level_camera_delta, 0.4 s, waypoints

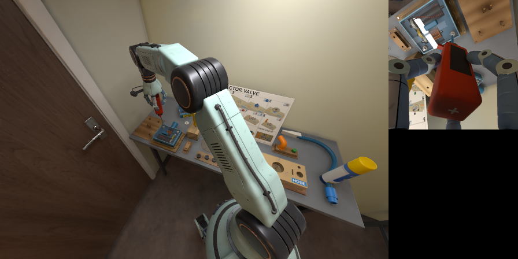R -198 460 538, 0 100 0, -18 0 98, 42, tips 0 -26 146, 26 15 147, -26 16 146. Base. Camera 690, 0 78 63, 100 0 0

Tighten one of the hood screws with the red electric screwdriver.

R500510499500500500485t500519492i470487485m528487486 B500500500
